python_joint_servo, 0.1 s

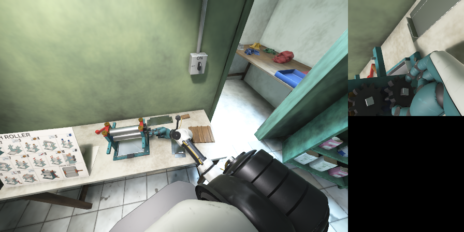R joints -4 16 102 62 -43 73, 495 -170 104, 42 91 0, 71 -33 -62, 26, tips 15 18 124, 15 73 125, 7 45 63, -10 43 56, -22 42 50. Torso joints 448. Base. Head -34 47. Camera 56 -49 720, 56 -38 -73, -56 -83 0
arm.servo_j([-0.064, 0.278, 1.777, 1.074, -0.748, 1.266])
arm.gripper.move(0.026)
arm.move_thumb(0.015, 0.018, 0.124)
arm.move_index(0.015, 0.073, 0.125)
arm.move_middle(0.007, 0.045, 0.063)
arm.move_ring(-0.010, 0.043, 0.056)
arm.move_little(-0.022, 0.042, 0.050)
torso.move(0.448)
base.move(0.000, 0.000, 0.000)
head.move(-0.594, 0.820)

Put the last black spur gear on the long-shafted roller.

arm.servo_j([-0.056, 0.261, 1.773, 1.063, -0.759, 1.267])
arm.gripper.move(0.011)
arm.move_thumb(0.016, 0.039, 0.119)
arm.move_index(0.018, 0.051, 0.119)
arm.move_ring(-0.010, 0.044, 0.056)
arm.move_little(-0.021, 0.041, 0.051)
head.move(-0.592, 0.819)
